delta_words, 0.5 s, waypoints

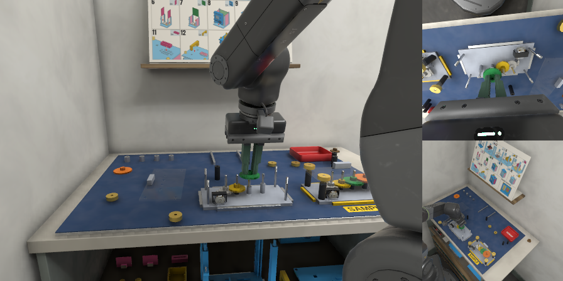R 83 199 533, -2 97 25, -100 0 -9, 10. Base. Camera 1074, 0 25 97, 100 0 0

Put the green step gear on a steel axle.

R down 17 tipaway 0 close 10 B500500500
